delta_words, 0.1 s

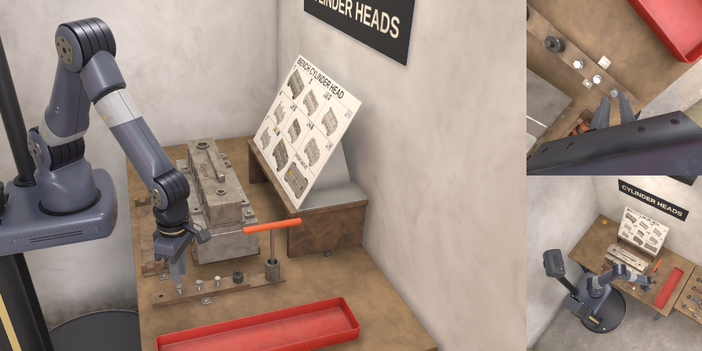R -203 742 862, 0 100 0, -27 0 -96, 18. Base. Camera 793, -1 49 87, 100 1 0

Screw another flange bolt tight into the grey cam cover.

R left 2 down 12 away 1 ccw 1
